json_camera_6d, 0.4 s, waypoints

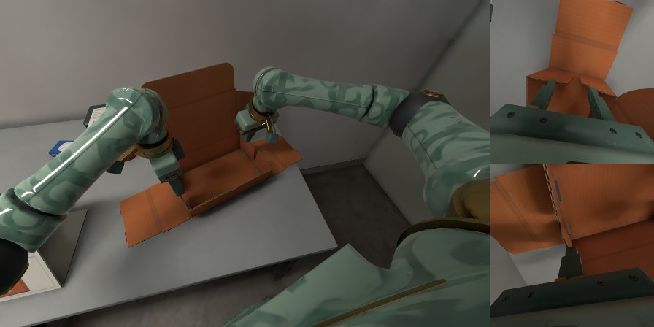R 6 -82 602, -27 41 87, -84 34 -42, 0. L -181 45 488, 1 65 76, -52 -64 56, 62. Base. Camera 501, 0 -63 -77
{"right": {"position": [0.006, -0.082, 0.602], "rotation": [0.470, 0.847, -0.250, -0.841, 0.344, -0.416], "gripper": 0.000}, "left": {"position": [-0.181, 0.045, 0.488], "rotation": [-0.853, 0.405, -0.328, -0.521, -0.644, 0.560], "gripper": 0.062}, "base": [0.000, 0.000, 0.000]}

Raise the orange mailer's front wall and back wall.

{"right": {"position": [0.005, -0.081, 0.606], "rotation": [0.469, 0.846, -0.251, -0.841, 0.343, -0.418], "gripper": 0.000}, "left": {"position": [-0.188, 0.052, 0.510], "rotation": [-0.852, 0.405, -0.331, -0.523, -0.653, 0.548], "gripper": 0.062}, "base": [0.000, 0.000, 0.000]}
